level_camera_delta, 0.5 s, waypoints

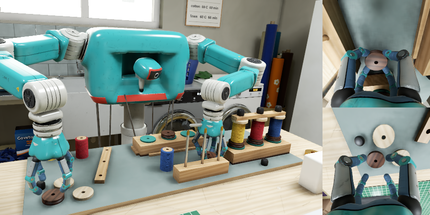R -242 359 546, 0 100 1, 86 0 -51, 59, tips 0 -36 123, 37 0 123, 0 36 123, -36 0 123. L 174 383 777, 0 100 0, -87 0 49, 44, tips 0 28 123, 28 0 123, 0 -29 123, -29 0 123. Base. Camera 422, 1 28 96, 100 -5 0

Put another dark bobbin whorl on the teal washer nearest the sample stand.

R500500500500500500501t500500500i500500500m500500500r500500500 L478451562499565501485t500482492i474500488m500526488r526500488 B500500500
